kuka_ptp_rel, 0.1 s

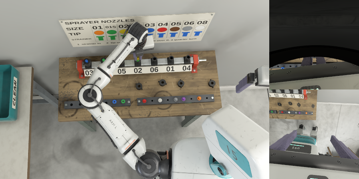R joints 152 22 -95 79 -34 116 -112, 300 -100 494, 0 0 -100, 0 -100 0, 128. L joints 100 48 -97 83 97 -91 48, 526 306 133, 0 0 -100, 24 -97 0, 11. Torso joints 385. Base. Camera 46 279 1399, 25 2 -97, 6 -100 -1

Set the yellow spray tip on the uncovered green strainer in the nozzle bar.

L: PTP_REL {A1 -0.29, A2 0.07, A3 -0.04, A4 0.00, A5 -0.16, A6 0.27, A7 -0.07}
L: GRIP(7.3)
